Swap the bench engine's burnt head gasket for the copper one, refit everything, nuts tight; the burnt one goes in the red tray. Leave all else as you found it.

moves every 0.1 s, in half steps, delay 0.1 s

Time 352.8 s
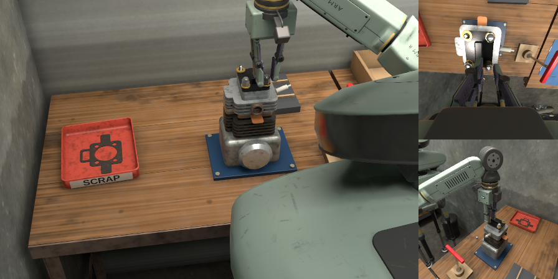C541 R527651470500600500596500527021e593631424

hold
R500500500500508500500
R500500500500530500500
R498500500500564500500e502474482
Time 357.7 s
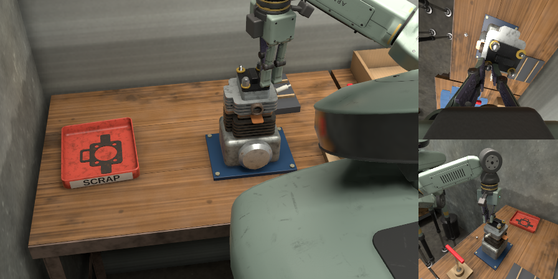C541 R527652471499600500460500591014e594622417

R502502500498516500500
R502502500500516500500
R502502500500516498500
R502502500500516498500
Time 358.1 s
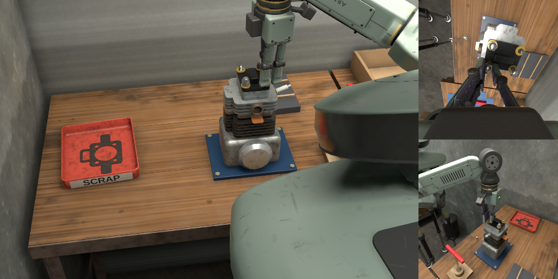C541 R527652471500600500469500595014e594622417

R502502500500516500500
R502502500500516500500
R502502500500518500500
R500502500500518500500
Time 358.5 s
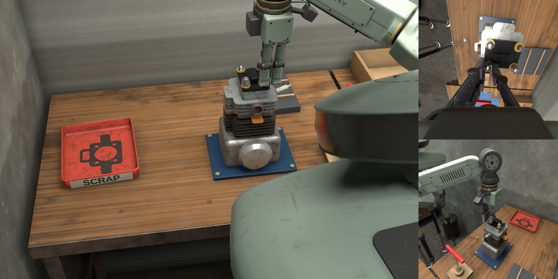C541 R527652471500600500480500598014e594621416

R500502500500516500500
R500502500500516500500
R500502500500516500500
R500502500500512498500
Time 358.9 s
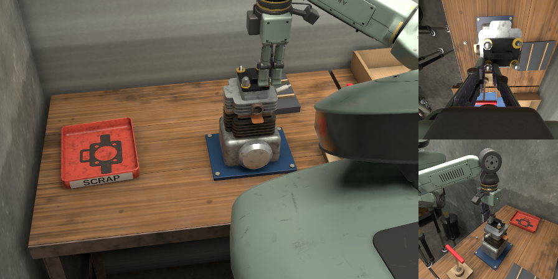C541 R528652471500600500491500600015e594620415

hold
R500502500500504500500
hold
hold
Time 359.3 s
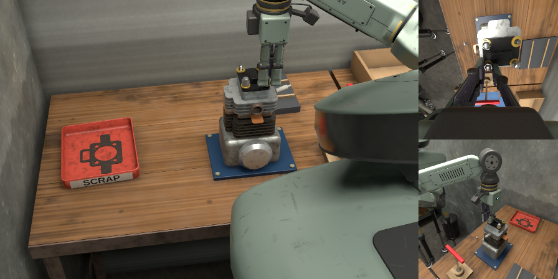C541 R528652470500600500495500600015e593619415

R500502500500500500510
R500502500500500500506
hold
hold
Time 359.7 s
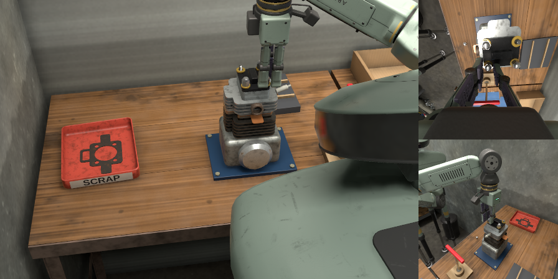C541 R528652470500600500495500600021e594619415

R500490500
R498472498
R498460481500494500515e495490495
R496460454500486500500e507490485
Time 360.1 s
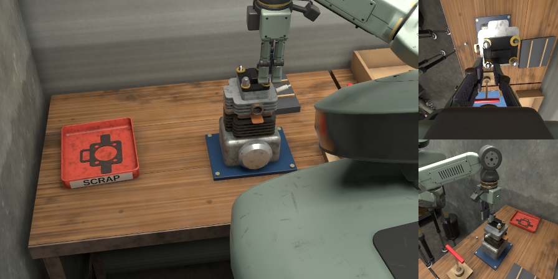C541 R528648470500600500495500600021e593618415

R496480434500476500500e521498480
R496508427500464500500
R495544439498462500500
R497578456498468500500
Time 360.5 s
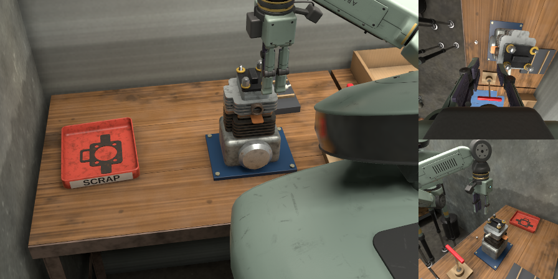C541 R527647456500600501475499597036e597618411

R498598471498472500500
R498608473498472500500
R497606475500470500500e530560513
R499602477500468502500e528566514
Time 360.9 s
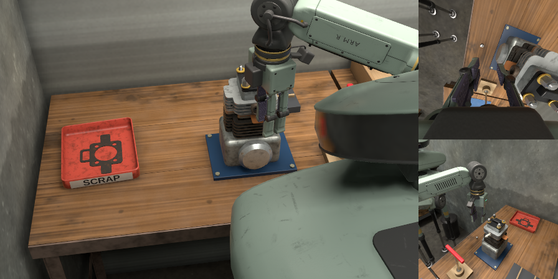C541 R526667450501600500455500589036e604627412

R499604477498468502500e526564512
R499604475500468500500e523560509
R498590479500474500500e517552508
R499570485500484500500
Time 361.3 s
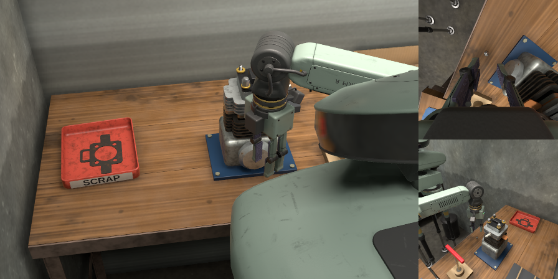C541 R526689445500600500435500576036e610641414

R499542494500492500500
R500518498
R500502500
hold
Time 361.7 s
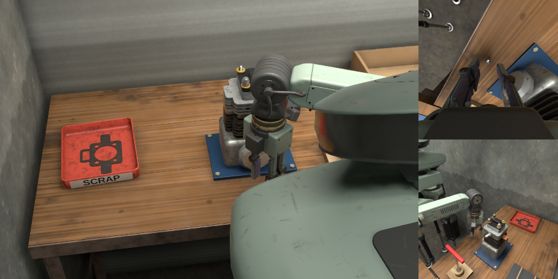C541 R526697444500600500431500573036e611646415

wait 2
R500516500500500500492
R500532500
R498540500
R498534500
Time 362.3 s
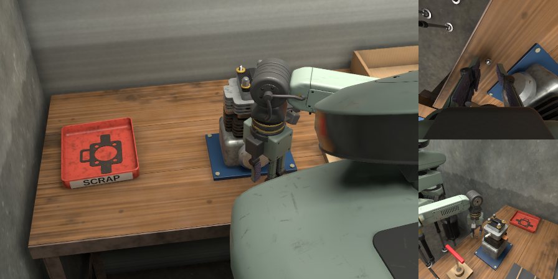C541 R526700444500600500431500573031e611647415

R500528500
R500520500
R500512500
hold
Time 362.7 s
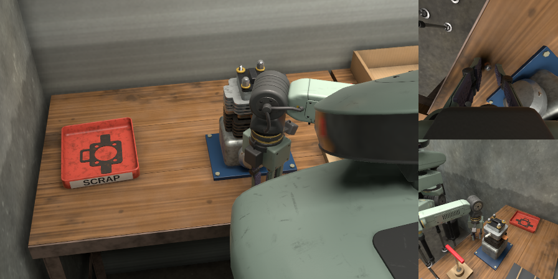C541 R526707444500600500431500573028e612650416

hold
R500500500500500500479
hold
hold
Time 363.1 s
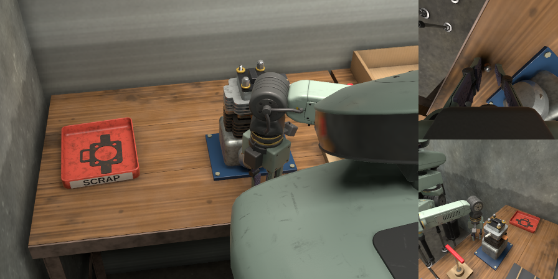C541 R525707444500600500431500573027e612650416

hold
hold
hold
hold
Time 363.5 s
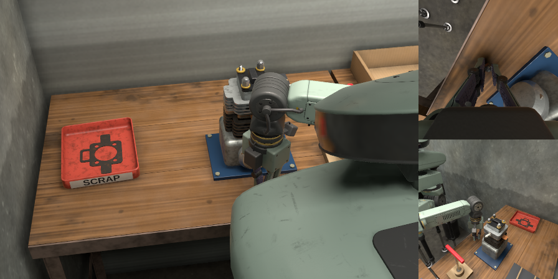C541 R525707444500600500431500573014e612650416

hold
R500480500
R502458500500494500500
R501438504500466500500e496490501
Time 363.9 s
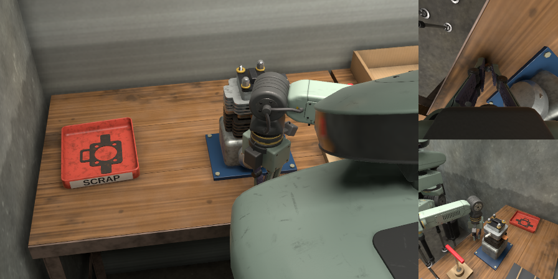C541 R525706444500600500431500573013e612650416

R498426508500438500500e490498510
R496418509498420500500e489472504
R496412509498412500500e485458501
R496412507500410500500e483462502
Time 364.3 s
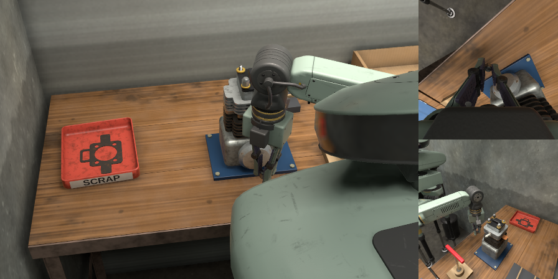C541 R525691445500600500409500541013e610646416

R498414510500412500500e482462500
R498410510500410500500e478470507
R498412508500412500500e477464503
R496410509500412500500e474464506
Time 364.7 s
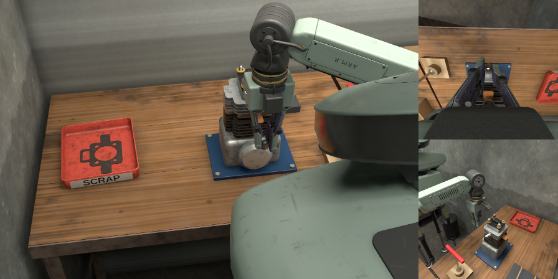C541 R525671447500600500403500477013e606638417

R495406511500416500500e470462506
R494408517500416500500e465464509
R495416521500412500500e464462506
R492440527502412500500e467462501
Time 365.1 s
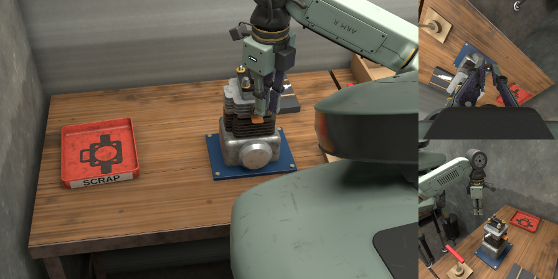C541 R524652449499600499435499424013e599630418

R490462535502412500500e471466500
R485484548502412498500e467480511
R482498564502410500500e462494524
R476508581502412500500e454502533
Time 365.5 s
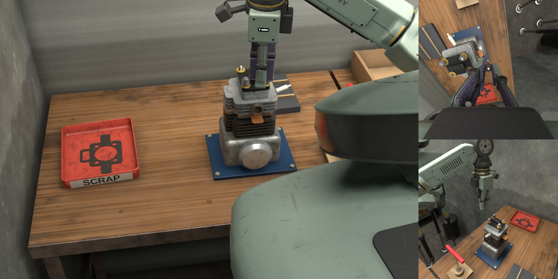C541 R522642456500600499495499400013e592624419

R473512592502414500500e445504537
R473512592502414500500e441506536
R476512581502420500500e444506531
R483520556504442499500
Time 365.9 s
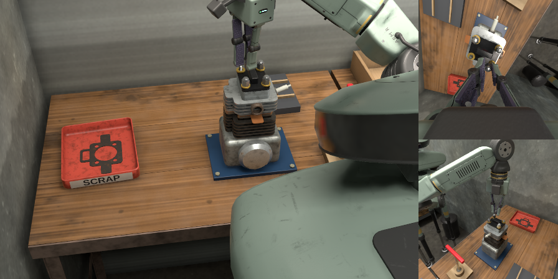C541 R516644475500600498556499417013e581624427

R491526531504468499500
R497518514502488500500
hold
R500502500500500500500
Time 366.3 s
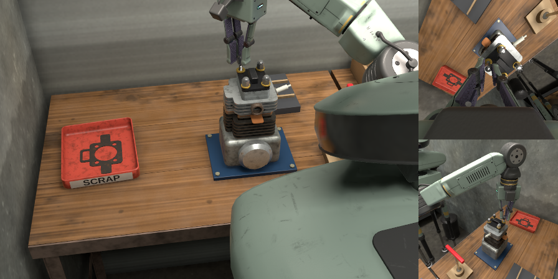C541 R514648483500600500577500436013e576627430

hold
R500500500500498500500
R500504500500486500500
R500510500500474500500
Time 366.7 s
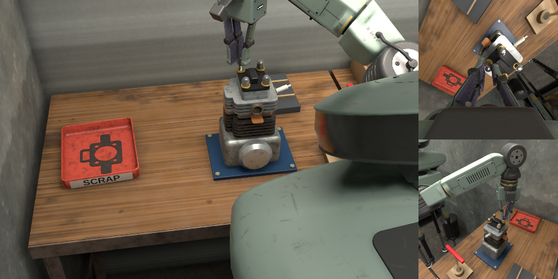C541 R514648483500600500578500437013e576627430

R502512498500464500500
R502510498500462500500
R500506500500460500500
R500506500500462500500
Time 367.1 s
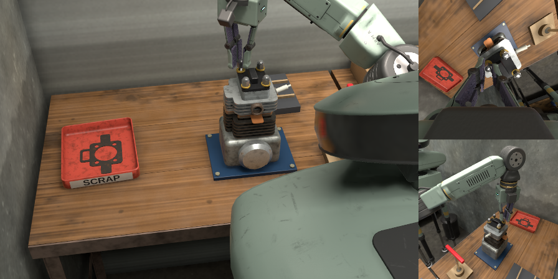C541 R514650482500600500590500457013e577629431

R500504500500478500500
R500502500500492500500
hold
hold
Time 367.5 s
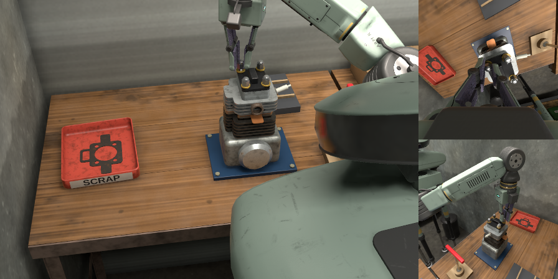C541 R514651483500600500596500473013e577631432

R500502500500544500500
R498502500500590500500
R498502502500612500500
R498502502500614500500
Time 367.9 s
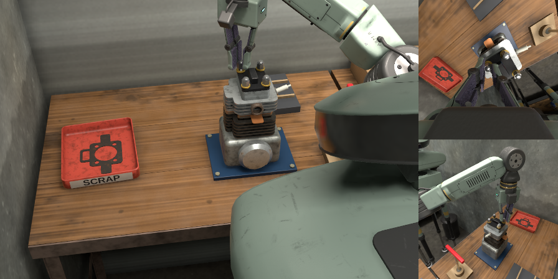C541 R514651483500600500584500445013e577629431

R500502502500614500500
R500502502500612500500
R500502502500612500500e500470482
R499502504500612500500e501482488
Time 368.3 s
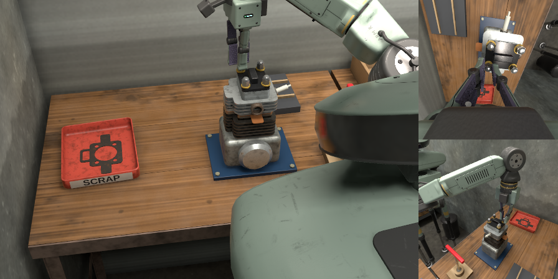C541 R514651483500600500515500401013e577624428

R501502504500614500500e499494496
R501502504500612500500e499496496
R502502502500612500500e502500498
R502502502502614500500e502500500
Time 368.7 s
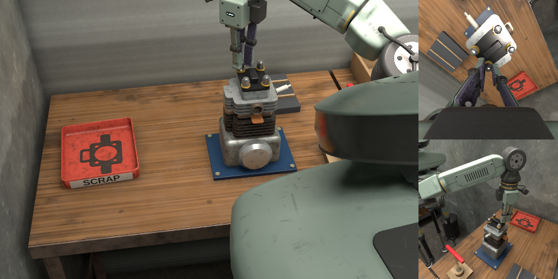C541 R514651483500600499438500422013e577621426

R502502502500614500500e502504502
R502502502500612500500e502502500
R503502503500614500500e502504502
R503502503500614500500
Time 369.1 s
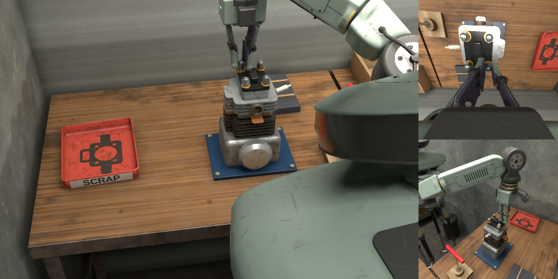C541 R514651483500600500400500494013e577621427

R504502501500614498500e502502500
R504502501500614498500
R502502500500614500500e503506503
R502502500500614500500
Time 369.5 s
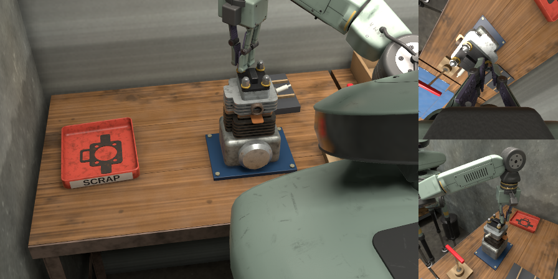C541 R514651483500600500428500569013e577621426

R502500498500616500500e502500498
R502500498500606498500e502502500
R502500500500568500500
R502500500500526500500
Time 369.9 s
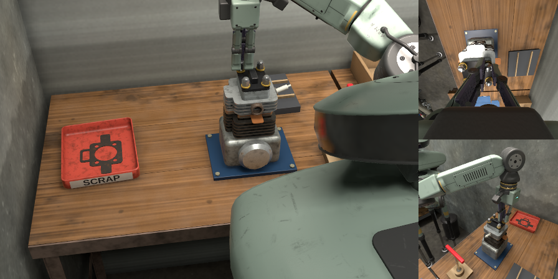C541 R515651483500600500502500600013e578621426

hold
hold
R502500500500496500510
R502500500500488500508
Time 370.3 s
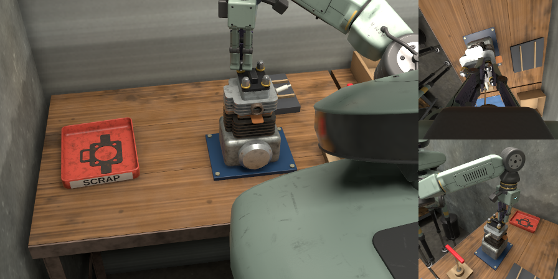C541 R515651483500600500513500599013e578621426

R502500500500468500500
R498500500500444500500
R498500502500418500500
R498500502500396500500
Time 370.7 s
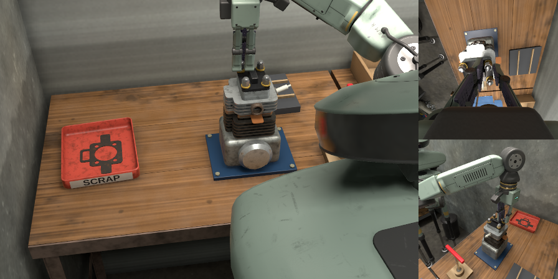C541 R515651483500600500491500600022e578622427

R498500500500388500500
R498500500502386500500
R498500500502384500500
R498500500500388500500
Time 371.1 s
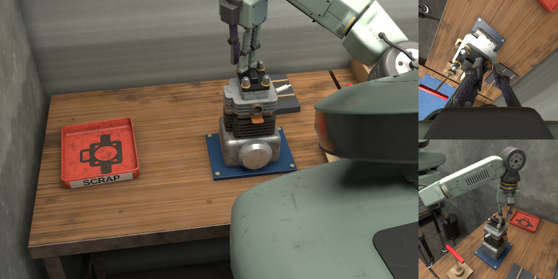C541 R515651483500600500422500563022e578627430

R500500500500386498500
R500500500500388498500e497506503
R500500500500386500500e498498500
R500500500500386500500e500498498
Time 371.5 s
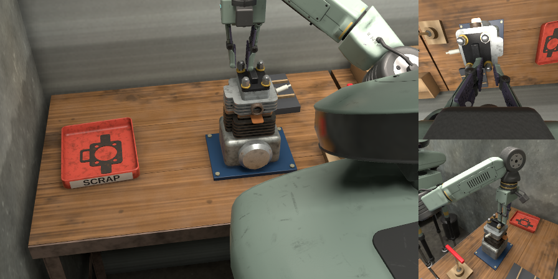C541 R514651483500600500401500486022e577630432

R500500500500386500500e500500500
R500500500500386500500e500500500
R500500500500386500500e500500500
R500500500500386500500e500500500
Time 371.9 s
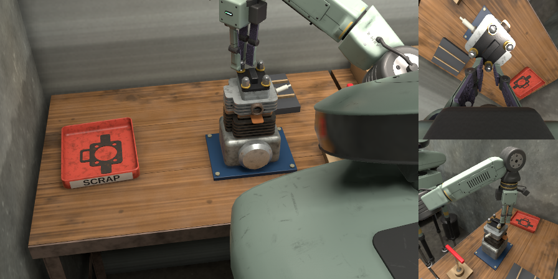C541 R514651483500600500444500417022e577630432

R500500500500386500500e500500500
R500500500500386500500e500500500
R500500500500386500500e500500500
R500500500500388500500e500500500
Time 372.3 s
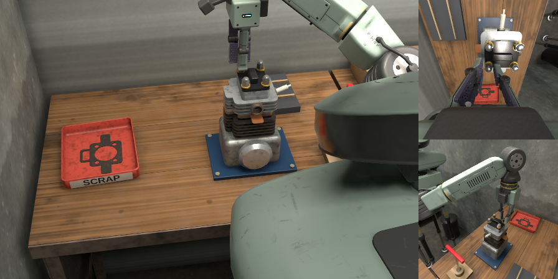C541 R514651483500600500524500403022e577630432

R500500500500388500500e500500500
R500500498500388500500e500500500
R500500498500386500500e502500498
R500500498500388500500e502500498
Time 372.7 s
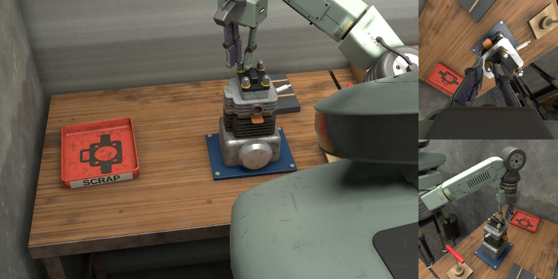C541 R514651483500600500588500452022e577630432

R500500498500392500500e502498498
R502498498500406500487
R502498500502440500500e502500498
hold
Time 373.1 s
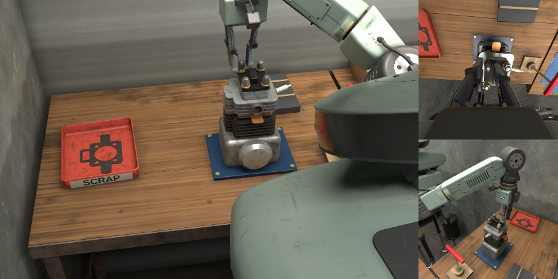C541 R515650482500600500596500528021e577630432

R498500500500518498500
R500500500500550498500
R500500500500582500500
R498500500500604500494
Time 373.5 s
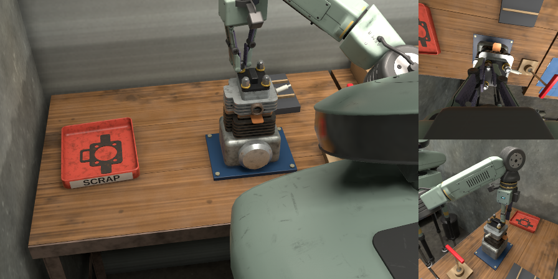C541 R514650483500600500598500521014e577629431

R498500500500612500500
R498500500500614500500
R500500502500614500500
R500500502500612500500e498470481
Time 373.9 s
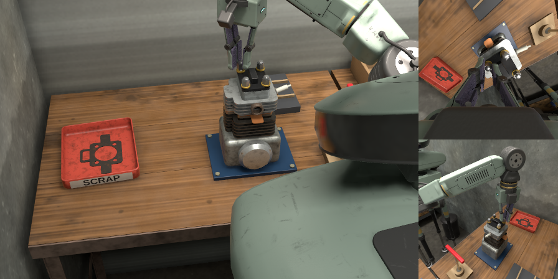C541 R514650483500600500583500445014e577625428

R500500502500612500500e500486492
R500500502500614500500
R500500502500612500500e500504502
R500500502502612500500
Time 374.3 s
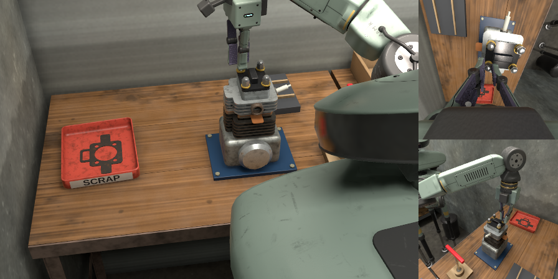C541 R514651483500600499516499401013e577621426

R500500502500612500500e499508504
R502500502500612500500
R502500502500616500500e500502502
R502500502502614500500e502500500
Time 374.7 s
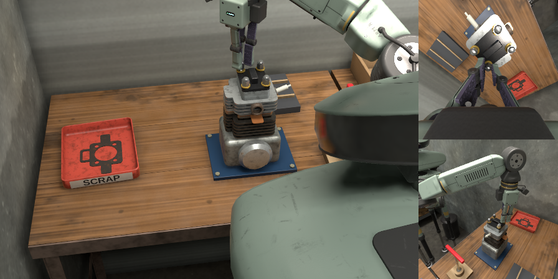C541 R514651483500600499438499422013e577621426

R502500502500614500500e502504502
R502500502500614500500e500500500
R502500502500614500500e501496496
R504500501500616500500e502500498
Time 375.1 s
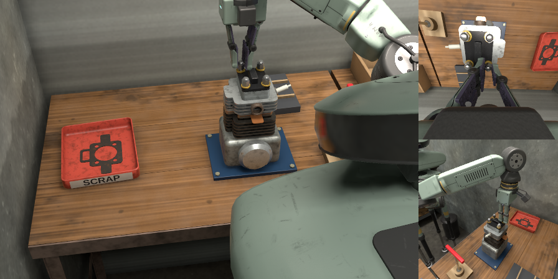C541 R514651483500600500400500493013e577622427

R504500501500612500500e502498498
R502500500500612500500e502502500
R502500500500614498500
R502500500500612500500e500500500
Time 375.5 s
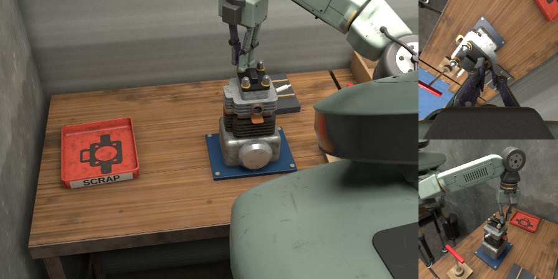C541 R515651483499600500429500570013e578622426

R502500498500612500500
R502500498500604500500e500488492
R502500500500566498500
R502500500
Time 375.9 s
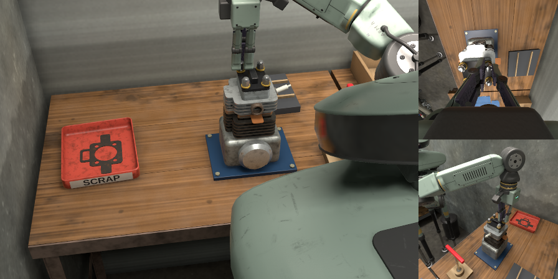C541 R515651483500600500501500600013e578620425

R502500500500504500500
hold
R502500500500500500510
R502500500500496500508
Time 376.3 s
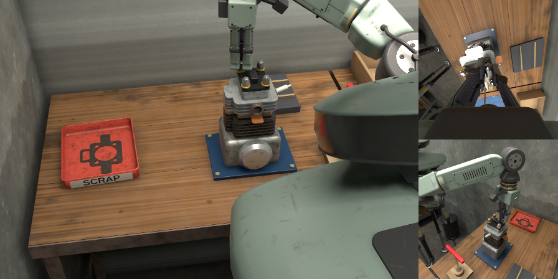C541 R515651483500600500513500599013e578619425

R502500500500490500500
R500500500500468500500
R498500500500444500500
R498500502500418500500
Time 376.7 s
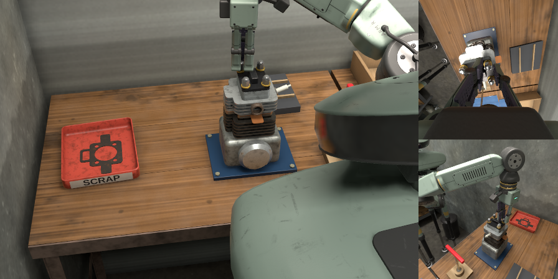C541 R515651483500600500502500600022e578620425

R498500502500398500500
R498500500500390500500
R498500500500386500500
R498500500500388500500
